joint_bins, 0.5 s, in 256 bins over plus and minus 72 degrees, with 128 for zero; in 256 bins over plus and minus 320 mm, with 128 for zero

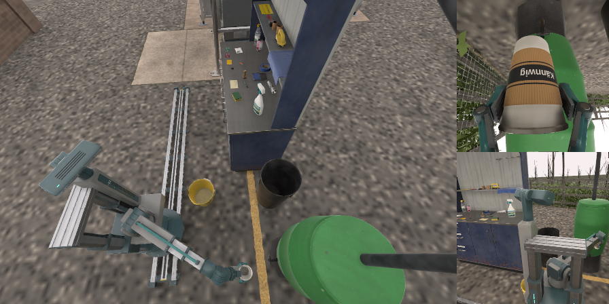R joints 32 93 92 92 24 -55 -35, 754 -345 719, 69 -4 -72, 5 100 0, 74. Torso joints 360. Base. Camera 685 -239 2069, 2 51 -86, 100 -7 -2

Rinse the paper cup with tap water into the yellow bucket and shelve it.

130 105 126 126 139 147 111 194 128 128 128 128
